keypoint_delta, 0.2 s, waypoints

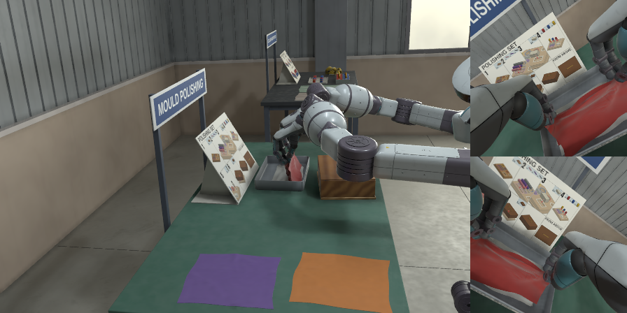R 216 614 1981, -1 100 1, -98 -1 22, 0, tips 22 51 152, 29 68 154, 6 66 153. L 173 617 1800, -1 100 1, 97 1 -22, 0, tips 20 -51 154, 32 -58 154, 6 -60 154. Base. Camera 733, -2 31 95, 100 6 0

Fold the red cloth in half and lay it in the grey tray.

R502479500502500499502500499t503518493i500486495m500496498 L502478500502500499502500499t503475489i497512495m500507496 B500500500
